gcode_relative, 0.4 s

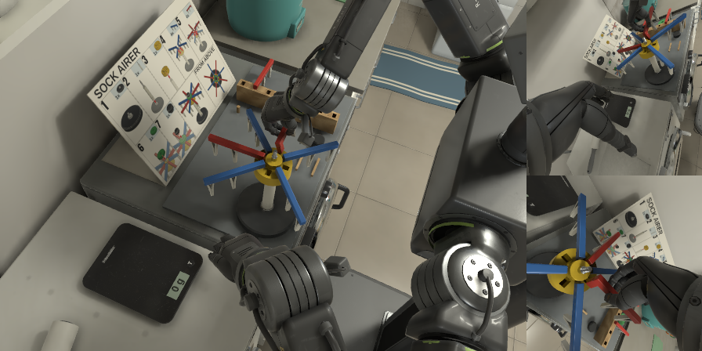R 418 -32 261, -20 -30 -93, 98 3 -22, 7, tips 12 30 104, 20 50 105, 6 50 105, -8 35 47, -18 35 43. L 337 306 343, -6 5 -100, -82 57 8, 81, tips 13 10 103, 18 -89 104, 3 -90 105, -11 -90 102, -24 -88 86. Base. Camera 264 512 939, 18 -52 -83, -91 -42 7

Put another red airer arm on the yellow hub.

T1 G91 G1 X1.4 Y0.9 Z-6.0 A0.5 B-0.2 C0.3 S0.0
T2 G91 G1 X0.3 Y-0.4 Z0.0
